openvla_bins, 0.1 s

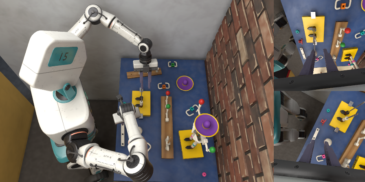R -57 163 1321, -6 30 95, 95 -27 14, 34. L 50 -28 1407, 3 79 61, 99 -8 6, 30. Base. Camera 1474, 1 -44 -90

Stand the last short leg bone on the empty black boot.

128 128 128 128 128 128 68 135 114 138 133 122 116 59 128 128 128
